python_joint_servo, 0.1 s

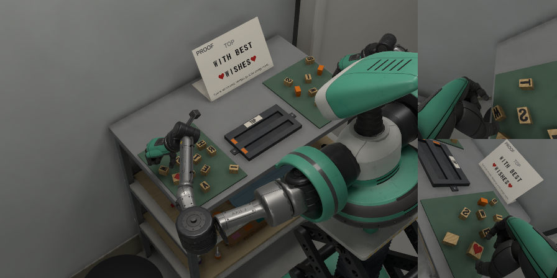R joints -12 56 31 129 75 -78 -10, 405 -335 909, -1 0 -100, 87 50 -1, 29, tips 15 16 125, 15 77 125, 6 43 74, -10 40 66, -22 39 60. L joints 74 77 -67 115 49 -76 70, 523 368 911, 0 1 -100, -87 -49 -1, 28, tips 15 -17 125, 15 -77 125, 6 -43 74, -10 -40 66, -21 -39 60. Torso joints 218. Base. Camera -522 901 2315, 55 -38 -75, -61 -79 -5
right.servo_j([-0.202, 0.983, 0.534, 2.243, 1.302, -1.355, -0.175])
right.gripper.move(0.029)
right.move_thumb(0.015, 0.016, 0.125)
right.move_index(0.015, 0.077, 0.125)
right.move_middle(0.006, 0.043, 0.074)
right.move_ring(-0.010, 0.040, 0.066)
right.move_little(-0.022, 0.039, 0.060)
left.servo_j([1.288, 1.345, -1.173, 2.001, 0.863, -1.334, 1.221])
left.gripper.move(0.028)
left.move_thumb(0.015, -0.017, 0.125)
left.move_index(0.015, -0.077, 0.125)
left.move_middle(0.006, -0.043, 0.074)
left.move_ring(-0.010, -0.040, 0.066)
left.move_little(-0.021, -0.039, 0.060)
torso.move(0.218)
base.move(0.000, 0.000, 0.000)

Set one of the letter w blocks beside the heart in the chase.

right.servo_j([-0.219, 0.968, 0.516, 2.254, 1.275, -1.335, -0.174])
right.move_thumb(0.015, 0.017, 0.125)
right.move_index(0.015, 0.078, 0.125)
right.move_middle(0.006, 0.043, 0.075)
right.move_ring(-0.010, 0.041, 0.066)
right.move_little(-0.021, 0.039, 0.060)
left.gripper.move(0.029)
left.move_index(0.015, -0.078, 0.125)
left.move_middle(0.006, -0.043, 0.075)
left.move_ring(-0.010, -0.041, 0.066)
